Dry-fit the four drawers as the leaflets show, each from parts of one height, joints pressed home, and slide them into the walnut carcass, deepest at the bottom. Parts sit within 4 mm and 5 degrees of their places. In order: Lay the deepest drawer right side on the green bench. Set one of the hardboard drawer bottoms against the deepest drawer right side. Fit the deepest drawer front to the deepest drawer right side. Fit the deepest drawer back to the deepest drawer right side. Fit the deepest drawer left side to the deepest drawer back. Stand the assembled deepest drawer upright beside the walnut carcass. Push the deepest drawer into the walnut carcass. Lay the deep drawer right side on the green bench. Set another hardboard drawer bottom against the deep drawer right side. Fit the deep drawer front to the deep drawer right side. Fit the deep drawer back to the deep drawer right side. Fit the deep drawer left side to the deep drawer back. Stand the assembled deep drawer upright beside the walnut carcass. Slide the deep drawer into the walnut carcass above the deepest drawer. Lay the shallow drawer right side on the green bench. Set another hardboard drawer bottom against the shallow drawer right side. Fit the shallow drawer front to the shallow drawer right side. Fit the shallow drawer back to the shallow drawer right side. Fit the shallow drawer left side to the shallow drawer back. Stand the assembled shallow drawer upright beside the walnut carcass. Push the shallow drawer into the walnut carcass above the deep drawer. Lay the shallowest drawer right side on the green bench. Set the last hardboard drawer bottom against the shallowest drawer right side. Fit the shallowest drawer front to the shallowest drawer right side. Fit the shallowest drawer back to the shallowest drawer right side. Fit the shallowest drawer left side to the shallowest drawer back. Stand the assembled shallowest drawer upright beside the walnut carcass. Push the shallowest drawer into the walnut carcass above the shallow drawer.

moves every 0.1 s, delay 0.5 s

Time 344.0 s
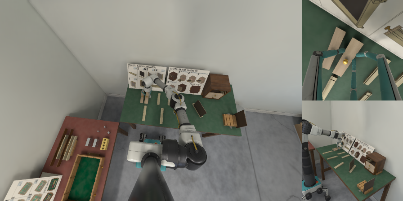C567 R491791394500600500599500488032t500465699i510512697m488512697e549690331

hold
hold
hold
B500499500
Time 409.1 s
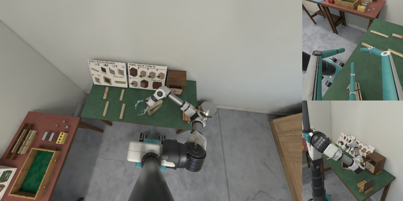C567 R470741328428562469501546589059t500464699i531518699m470518699e592719300

R507493505477523518500e489531435
R507492506481522519500e484528435
R508492506484522520500e479525433
R510492507487522520500e475522432
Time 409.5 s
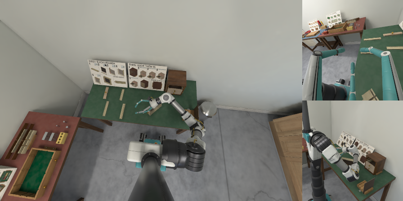C567 R469737329410538478515573567059t500464699i531518699m470518699e592733281

R514495508489523519500e473518432
R519498508491524517500e471514432
R524502508491524515500e470509433
R529507507491524513500e470503434
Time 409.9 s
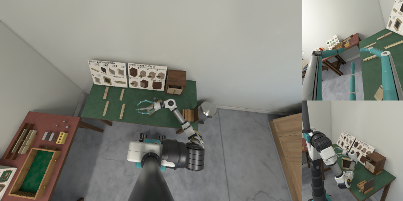C566 R471732333401514497511590543059t500464699i531518699m470518699e587743260

R533512505491524511500e471499437
R537516503491524509500e472495439
R539520501491523507500e473492442
R540521498491522506500e474489446
